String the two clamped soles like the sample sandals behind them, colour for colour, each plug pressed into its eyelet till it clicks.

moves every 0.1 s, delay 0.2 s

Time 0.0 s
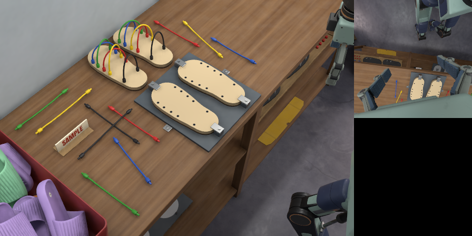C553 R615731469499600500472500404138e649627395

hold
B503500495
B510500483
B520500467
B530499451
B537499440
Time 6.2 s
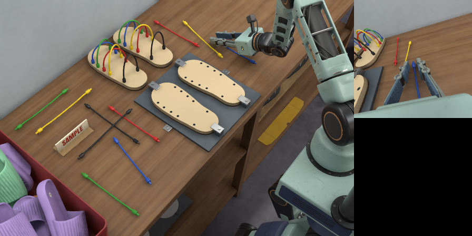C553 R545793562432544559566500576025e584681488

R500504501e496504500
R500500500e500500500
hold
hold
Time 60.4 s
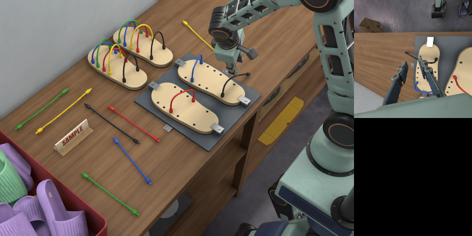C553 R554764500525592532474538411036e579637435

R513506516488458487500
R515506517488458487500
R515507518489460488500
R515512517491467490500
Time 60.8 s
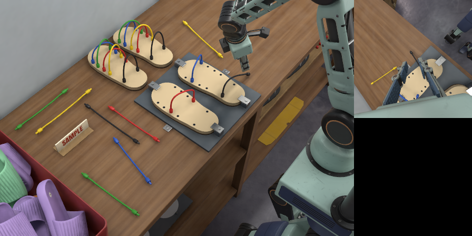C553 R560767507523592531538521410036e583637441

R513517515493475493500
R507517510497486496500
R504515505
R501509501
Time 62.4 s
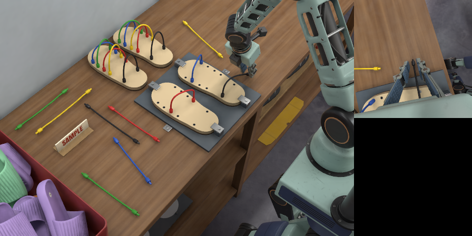C553 R567790517524593527575500434025e576651459

R500500500500500500475
hold
hold
hold
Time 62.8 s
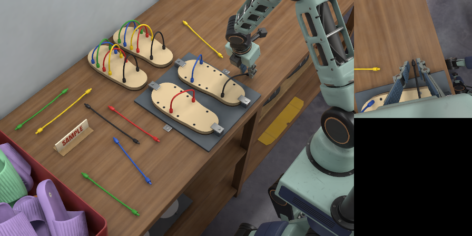C553 R567791518524593527575500434022e575651460

hold
hold
hold
hold
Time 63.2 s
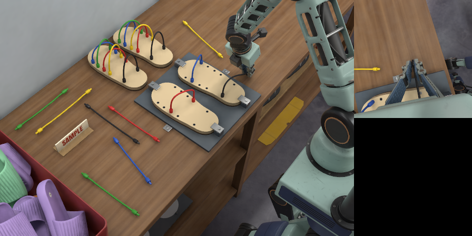C553 R567791518524593527575500434011e576651460

R494490493499500501500
R489480486495500504500
R488479484487500510500e535486501
R490485487478500517500e546492513
R490487488472499522500e550501522
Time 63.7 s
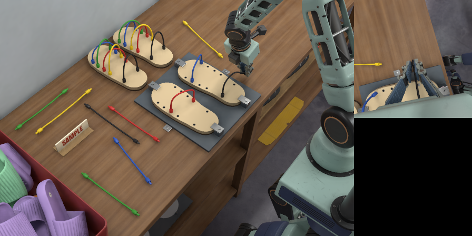C553 R564785514520595523575500434011e579648458

R489487488470499526500e552511530
R487487487471499526500
R486489487473499524500
R489498490482500517500
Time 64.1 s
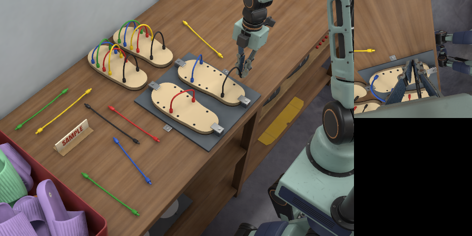C553 R560779508489598484576498435011e598647465

R494509496492500508500
R498510499
R499505500500500501500
hold
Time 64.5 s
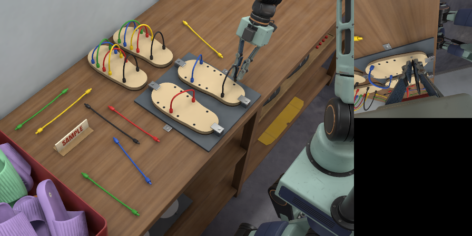C553 R556779505471588464577499437011e610656477

hold
hold
R500501501
R500503501
R500504501
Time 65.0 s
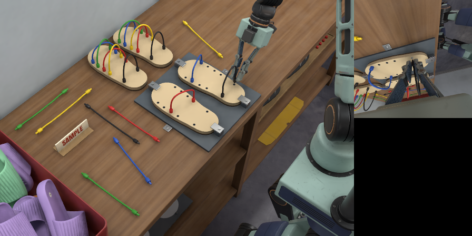C553 R556780505470588464577500436011e611657477

R500505500
R500505500
R500505500
R500505500
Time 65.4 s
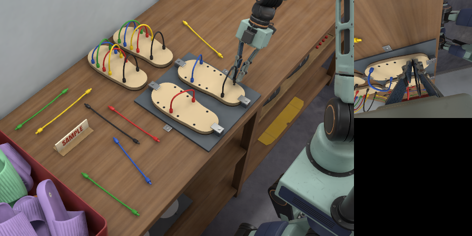C553 R556782506470588464577500436011e611658478

R501505500
R501507500
R501508500
R501509499
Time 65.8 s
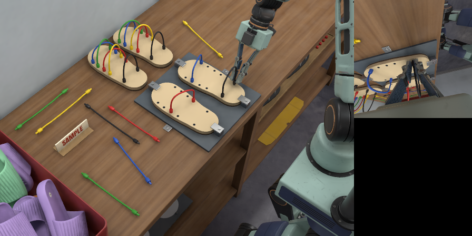C553 R556783506470588464577500436011e611659479

R501510499
R501512499
R501513499
R501514499
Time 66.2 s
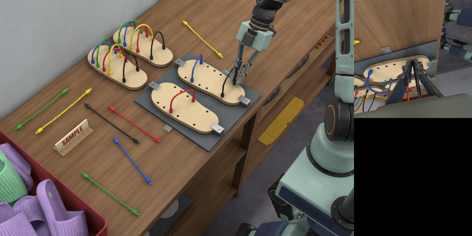C553 R557784506469588463577501436011e611660480

R501514498
R501512498
R500500500500500499500
hold
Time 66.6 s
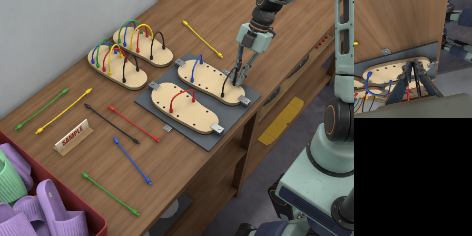C553 R557786506469588464577501436011e611661481

hold
hold
hold
hold
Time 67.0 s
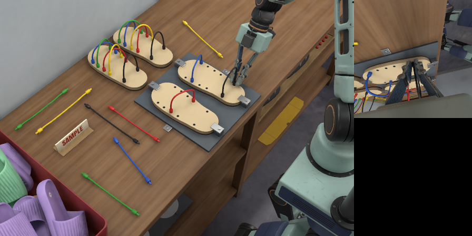C553 R556786506470588464577500436011e611661480

R501500499500500500510
R501500499500500499505
hold
hold
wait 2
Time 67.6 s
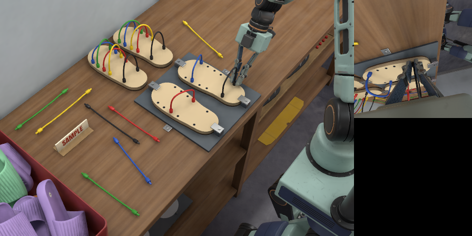C553 R556786506470588464577500436011e611660480

R499501500
hold
hold
R505486506
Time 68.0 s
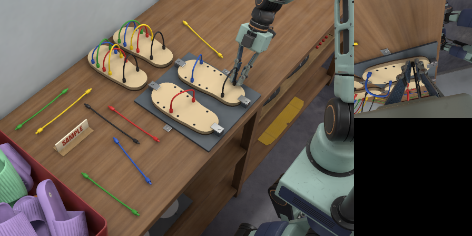C553 R557786506470588464577500436016e611660480

R509470511500500500510
R510452511
R505442506502499500500
R490444494506496500500
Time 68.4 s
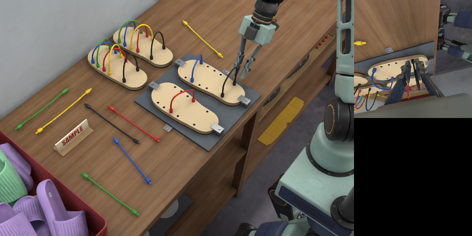C553 R559777508470588464577500436021e612658478

R476453482512493499500
R462470470519490497500
R454486463525487496500
R451498461528483494500
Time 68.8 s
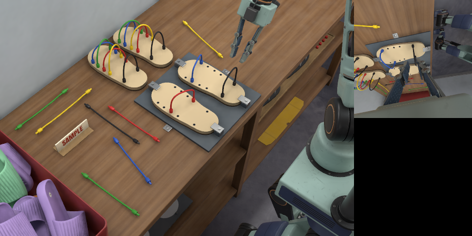C553 R553755504474593475581507442026e611644462

R451504462530481493500
R455507466528482494500
R459507468525483496500
R461508469523484496500
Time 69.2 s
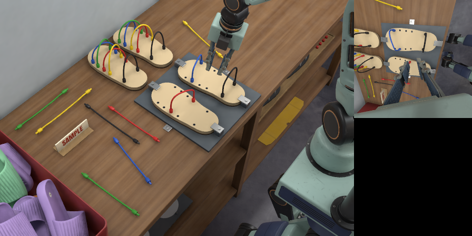C553 R533755487485598511594518470026e600633439

R460510468522483496500
R457512467522482497500
R455514465523481499500
R452515463524480501500
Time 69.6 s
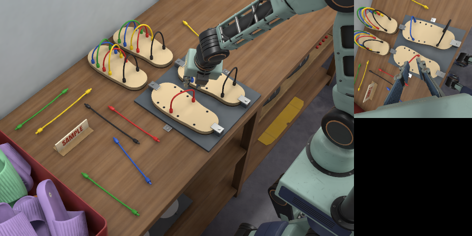C553 R516759473485591539599516501026e588633429

R450517461525479502500
R449520461525478503500
R450522461524479504500
R450525461521482505500
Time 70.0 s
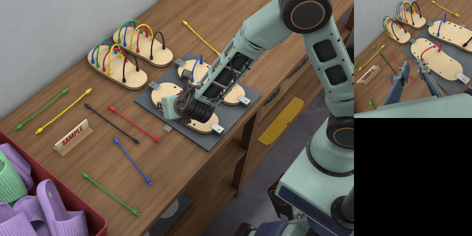C553 R496767457469572562593510535026e567640423

R452528464517487505500
R458531471512491503500e457551480
R465531480508495502500
R475526491504497501500
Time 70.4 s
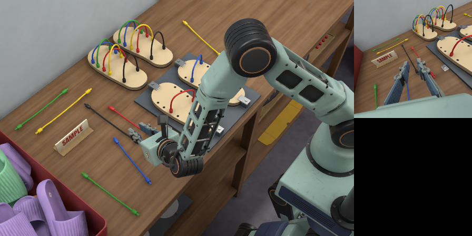C553 R476778441450551571582502557026e542660412

R485520499
R493512503
hold
hold
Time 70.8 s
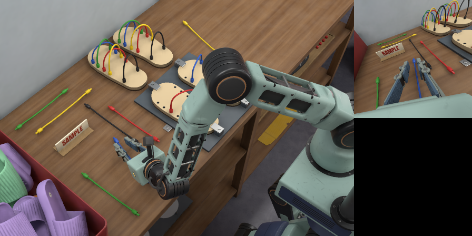C553 R466788437447546571580499560026e532675407

hold
R495507509
R490514517499501500500
R489515519
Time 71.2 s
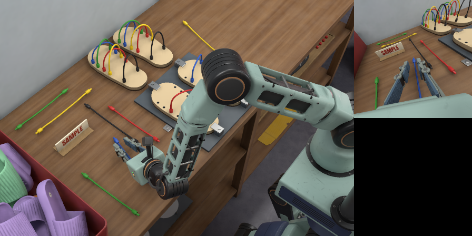C553 R466789437447547571580500560026e531676408

R491510514
R495504508
hold
R500500500
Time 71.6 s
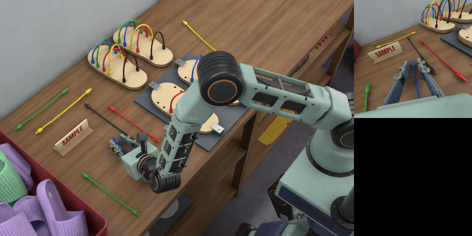C553 R462795445448547571581500559026e529681411

R500500500500500500475
hold
hold
hold
hold
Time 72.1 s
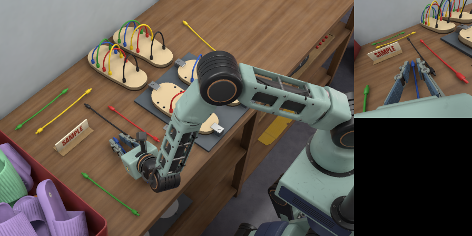C553 R461795445448547571581500559020e529681411

hold
hold
hold
R505488499498500499500
R511476500495500496500
